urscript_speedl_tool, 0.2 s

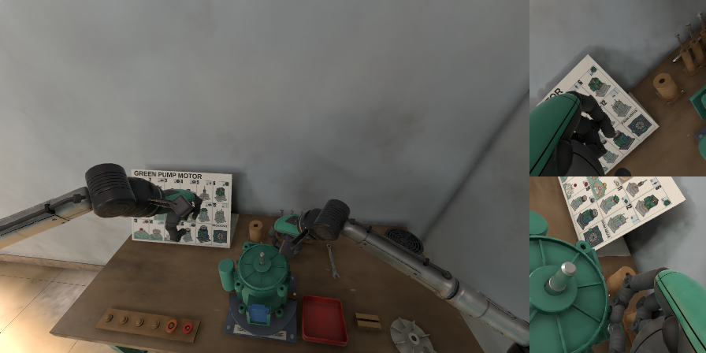R 54 480 337, 0 100 0, -62 0 78, 0, tips 16 37 106, 24 57 109, 7 45 71, -10 41 63, -21 40 57. L -187 375 325, 1 100 0, -26 1 -97, 21, tips 17 -22 106, 17 -72 107, 7 -43 74, -10 -40 66, -21 -39 60. Base. Camera 692, 0 57 82, 100 0 0

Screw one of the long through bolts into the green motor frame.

speedl(in_tool([0.000, 0.000, 0.000, 0.00, 0.00, 0.00]), a=5) # right
rq_move(255) # right
set_thumb([0.000, 0.000, 0.000]) # right
set_index([0.000, 0.000, 0.000]) # right
set_middle([0.000, 0.000, 0.000]) # right
set_ring([0.000, 0.000, 0.000]) # right
set_little([0.000, 0.000, 0.000]) # right
speedl(in_tool([0.000, 0.000, 0.000, 0.00, 0.00, 0.00]), a=5) # left
rq_move(198) # left
set_thumb([0.000, 0.000, 0.000]) # left
set_index([0.000, 0.000, 0.000]) # left
set_middle([0.000, 0.000, 0.000]) # left
set_ring([0.000, 0.000, 0.000]) # left
set_little([0.000, 0.000, 0.000]) # left
set_base([0.000, 0.000, 0.00])
